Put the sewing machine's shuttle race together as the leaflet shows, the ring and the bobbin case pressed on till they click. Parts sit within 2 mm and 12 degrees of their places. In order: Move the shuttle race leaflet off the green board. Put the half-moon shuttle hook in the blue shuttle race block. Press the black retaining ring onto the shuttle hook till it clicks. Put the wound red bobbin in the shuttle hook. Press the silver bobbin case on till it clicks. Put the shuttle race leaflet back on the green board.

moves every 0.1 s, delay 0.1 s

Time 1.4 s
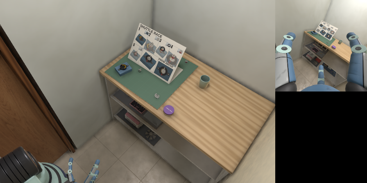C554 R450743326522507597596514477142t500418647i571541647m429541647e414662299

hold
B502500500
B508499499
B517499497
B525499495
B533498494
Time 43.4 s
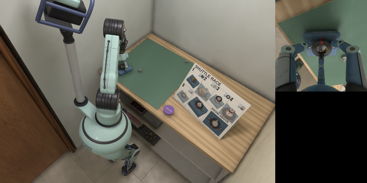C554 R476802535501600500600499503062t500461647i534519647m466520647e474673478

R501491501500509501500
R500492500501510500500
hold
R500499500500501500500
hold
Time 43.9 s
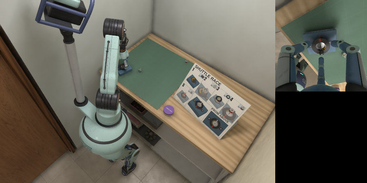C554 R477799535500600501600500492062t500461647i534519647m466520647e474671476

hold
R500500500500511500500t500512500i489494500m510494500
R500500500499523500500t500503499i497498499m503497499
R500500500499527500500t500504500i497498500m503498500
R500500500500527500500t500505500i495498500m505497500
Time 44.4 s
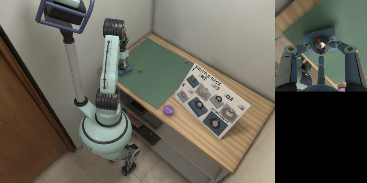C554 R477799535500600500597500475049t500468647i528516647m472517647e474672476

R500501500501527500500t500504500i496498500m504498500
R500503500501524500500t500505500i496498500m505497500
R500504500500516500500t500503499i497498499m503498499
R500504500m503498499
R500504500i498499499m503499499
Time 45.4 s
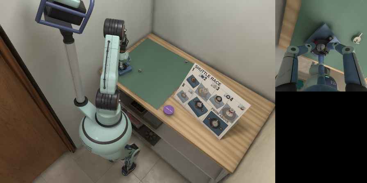C554 R477801535500600500577500436036t500474646i523513646m478513646e475673478

R500511500
hold
R500507500
R500503500
R500500500
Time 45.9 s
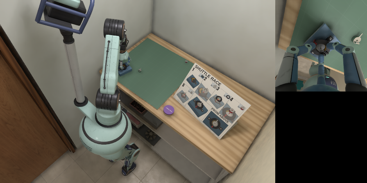C554 R477801535500600500577500436036t500474646i523513646m478513646e475673478

R500498500
Rt500501500
Rt500499501i501501501m498501501
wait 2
Ri501500500
Rt500503500i498498500m502499500
R500495500t500510500i492495500m508495500
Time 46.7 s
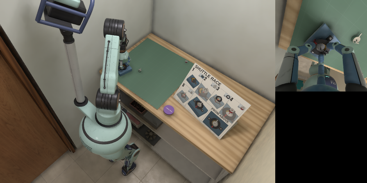C554 R477801535500600500577500436037t500473647i523513647m477513647e475673477

R501488500500499499500t500504498i495497498m505497498
R507485501500498493500t500506500i495497500m505497500
R515486502500497484500t500505500i496498500m504498500
R525489504499497476500t500503501m503499501
R533492506499497471500t500502500i498499500m502499500
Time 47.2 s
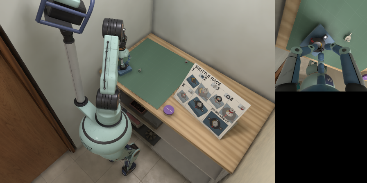C554 R480795535511599500578491438021t500482647i516509647m484509646e473670475

R541493508498496468500t500504499i495497498m505497498
R546494508498496468500t500501499i499499499m501499499
R550496509498496471500t500504499i495497498m505497498
R553497510498496474500t500499500i501500500m499500500
R556498509497496480500t500503499i497498499m503498499
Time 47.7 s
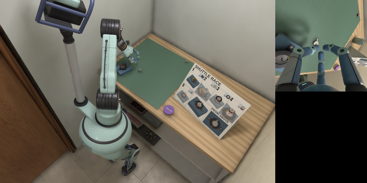C554 R507791539564577499564446445010t500487646i511506645m489506645e471678484

R559498508497496486500i497498499m503499499
R560499508497497492500t500503499
R560500508497497496500t500498502i502502502m498502502
R560500508496497498500t500497502
R559501508496497499500
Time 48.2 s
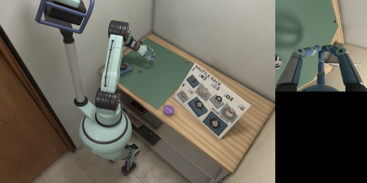C554 R539790544576565498556433452008t500487646i510506645m490506645e484684488

R560502508497496500500
R561502508498496500500i501500500m499500500
R560503508499495503500
R560504508501494506500
R560505507503493510500
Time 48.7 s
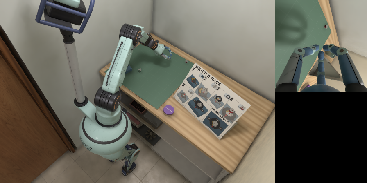C554 R571791548574567501562433459012t500486647i512507646m488507646e500692487

R558506506505493513500
R553506505507492514500
R547506505509491514500
R540506504509492514500
R536508503509492513500
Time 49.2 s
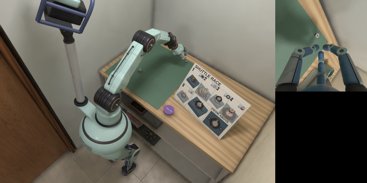C554 R596794551557581516579452462013t500486647i512507646m488507646e514698483

R531509503509492512500
R524509502507494510500
R517509502506495507500
R510509502504496504500
R505507501
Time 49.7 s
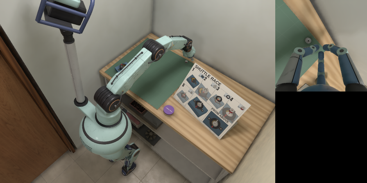C554 R610799553538587533590473467013t500486647i512507646m488507646e527711479

hold
R500501499
hold
hold
R498500506
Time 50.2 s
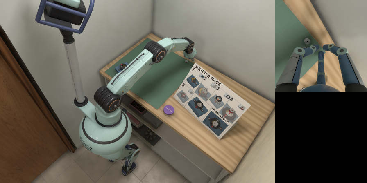C554 R611800553536587535591475468013t500486647i512507646m488507646e528713478

R495501513500499500500
R493503518
R492506519
R495513513
R498521506
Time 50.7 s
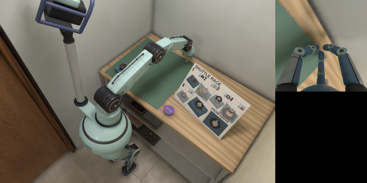C554 R608802561536587535592475469013t500486647i512507646m488507646e527719482

R500520502501500500500
R500517500
R500511500
R499508500
R498503498499500501500
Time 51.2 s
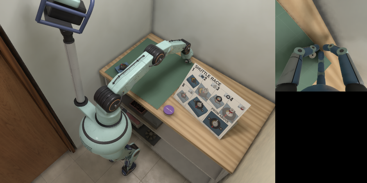C554 R608811562535587535592475469013t500486647i512507646m488507646e528724483

R495501495
R492499492498500502500
R489499489497500503500
R487500486496500504500
R484500483495500505500
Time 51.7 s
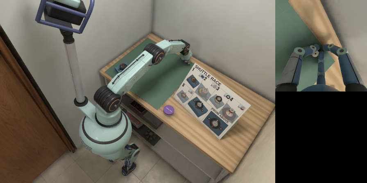C554 R605812558533589533592477469013t500486647i512507646m488507646e527720483

R482500482495500505500
R481500482495500505500
R482500483494500505500
R483500483494500505500
R486500486496500505500
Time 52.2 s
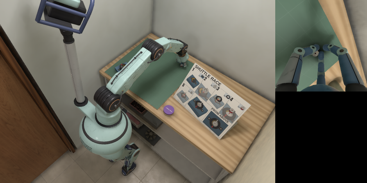C554 R595812549525594524594482471013t500486647i512507646m488507646e525710480

R490499490497500504500
R494500494
R497500497499500501500
R500497500499500501500
R502492502
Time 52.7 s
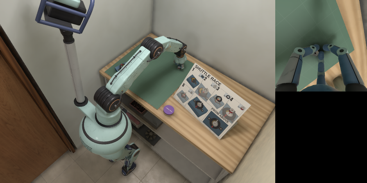C554 R590812544520596520595486472013t500486647i512507646m488507646e524706479

R503487503500503501500
R503482503500508503500
R499481499499517507500
R495483495497525511500
R493489493495529512500
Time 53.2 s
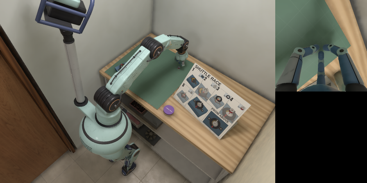C554 R590804544517597517591492459013t500486647i512507646m487507646e524706479

R493495492493530512500
R493499493493527510500
R495502495495521507500
R497502497497515504500
R498503498498510502500
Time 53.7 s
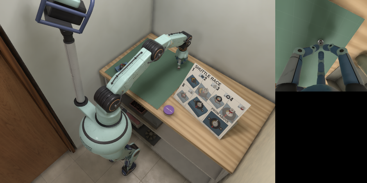C554 R586801540502600502561500421013t500486647i512507646m487507646e526712481

hold
R500501500
R500500500500500500500
R500500500
Rt500494500i505503500m495503500
R501505501t500490500i508505500m492505500
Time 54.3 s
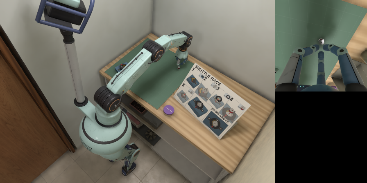C554 R586802540500600500553500415013t500486647i512507646m487507646e526714481

R502510502
R502515503
R501517502
R500516501
R500513500
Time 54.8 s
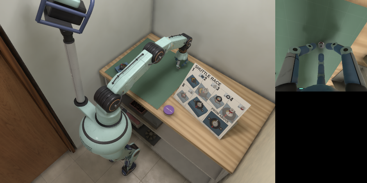C554 R586808541500600500553500415031t500476647i520512646m480512646e527719483

R500509500
R500505500
R500502500
hold
hold
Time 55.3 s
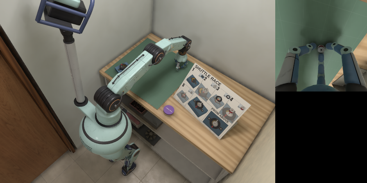C554 R586812541500600500553500415032t500476647i520512646m480512646e528721483

hold
Rt500506500i496498500m504497500
hold
Rt500506500i496498500
Rt500506500i496497500m504498500
Rt500506500i496497500m504498500
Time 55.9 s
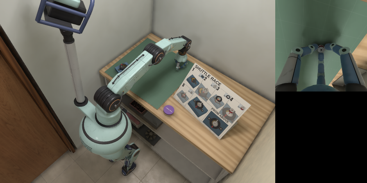C554 R586812541500600500553500415021t500482647i517510647m483509646e528721483

Rt500506500i496497500m504498500
Rt500502499i498499499m502499499
Rt500504497i495497497m505497497
R500497500
R500490500
R493483500i496498498m504498498
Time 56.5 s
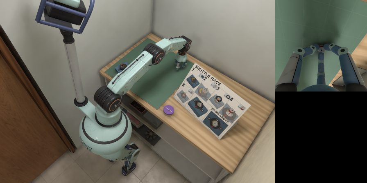C554 R586812541500600500553500415016t500486647i515508647m485508646e527721483

R482479499
R469479497
R457481496
R449485496
R447488496
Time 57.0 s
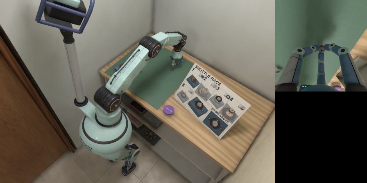C554 R574802540501600501553500415016t500486646i515509646m485509646e520703481

R448491496
R446492496
R446494496
R446495496
R446496496
